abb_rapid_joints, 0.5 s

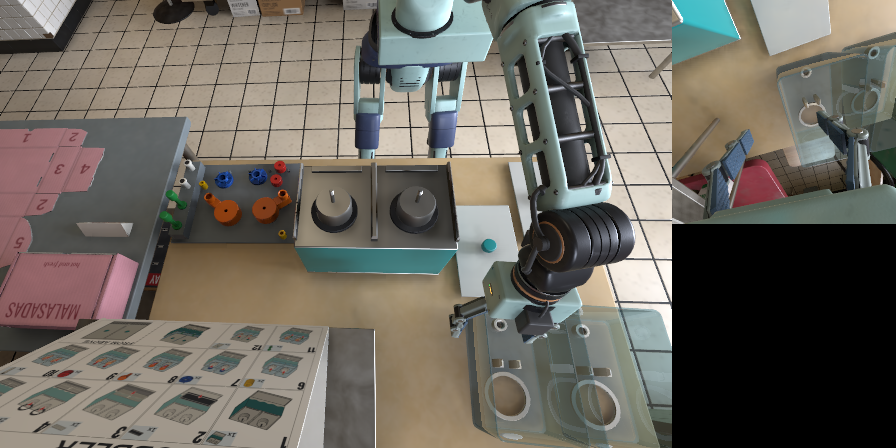R joints -3 61 9 52 -12 55 15, 758 79 179, 24 0 -97, 5 100 1, 108. Torso joints 349. Base. Camera 827 -144 780, -41 -8 -91, -4 100 -7
MoveAbsJ [-2.8,60.8,9.5,51.7,-12.3,54.8,15.4], vmax, fine, tool0;
g_MoveTo 108.0;
Set_torso [348.5];
Set_base [0.0,0.0,0.0];

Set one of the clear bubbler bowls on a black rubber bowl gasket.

MoveAbsJ [-3.6,64.0,9.1,49.6,-12.6,53.2,15.9], vmax, fine, tool0;
g_MoveTo 68.0;
Set_base [0.0,-0.2,0.0];
